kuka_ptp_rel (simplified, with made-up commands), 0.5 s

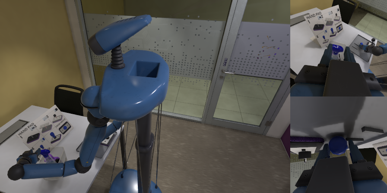R joints -39 -3 69 -44 -84 -63, 371 -179 32, 29 -66 -70, 91 41 0, 56. L joints 29 17 96 70 -106 -71, 544 245 376, 33 -85 -41, -93 -37 0, 36. Torso joints 801. Base. Camera -252 834 1281, 13 -82 -56, -99 -16 0

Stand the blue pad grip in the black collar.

R: PTP_REL {A1 0.56, A2 0.32, A3 -0.75, A4 -0.05, A5 0.33, A6 0.25}
R: GRIP(15.6)
